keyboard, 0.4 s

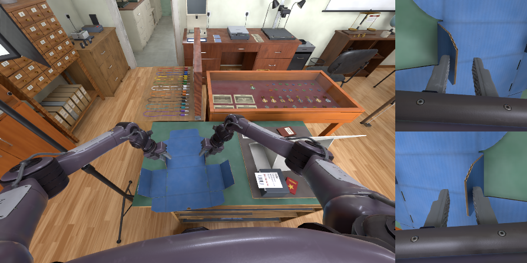R 36 713 410, -43 90 -4, 90 43 9, 31. L -172 712 388, 43 90 5, 90 -43 9, 30. Base. Camera 785, 0 78 63, 100 0 0

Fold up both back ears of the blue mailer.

R> a9 r1 s1 x1 L> d9 r1 w1 x1
